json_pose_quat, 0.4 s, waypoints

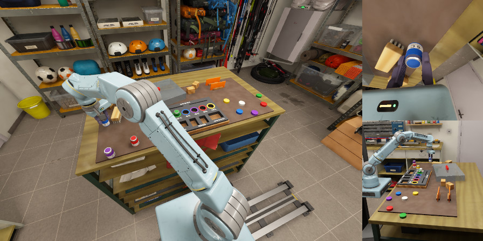R 582 369 78, 0 0 -100, -66 75 0, 33. Base. Camera 16 156 544, 66 -24 -71, -35 -94 0
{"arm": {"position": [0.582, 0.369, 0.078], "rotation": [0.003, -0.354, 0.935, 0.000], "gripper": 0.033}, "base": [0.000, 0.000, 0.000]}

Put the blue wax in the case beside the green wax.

{"arm": {"position": [0.566, 0.207, 0.103], "rotation": [0.002, -0.220, 0.975, -0.001], "gripper": 0.030}}
